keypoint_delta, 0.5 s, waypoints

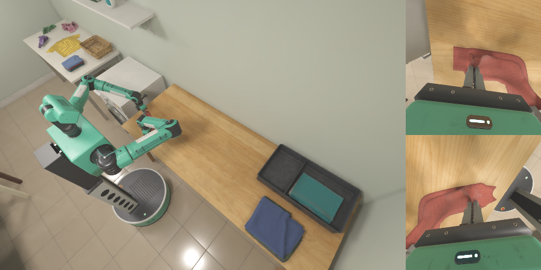R -551 1337 865, 0 100 0, -12 0 -99, 3. L -649 1335 1111, 1 100 -1, 75 -1 -66, 3. Base. Camera 1415, -7 84 53, 100 8 0

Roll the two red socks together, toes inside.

R490529495498499496500499505 L489529496496501502503501496 B500500500
